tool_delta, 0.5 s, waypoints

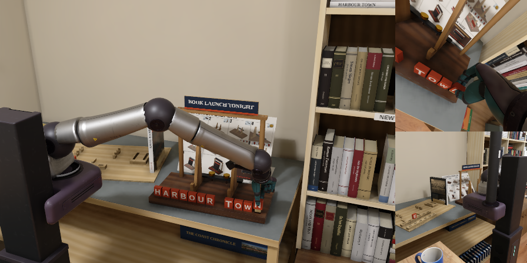R 213 721 1190, 0 100 0, 33 0 94, 11, tips 15 33 124, 23 59 126, 7 59 125, -10 43 56, -22 41 51. Base. Camera 802, 0 36 93, 100 1 0

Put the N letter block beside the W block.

R501502510496500501489t501518494i498491497m499491496r500500500l501499501 B500500500
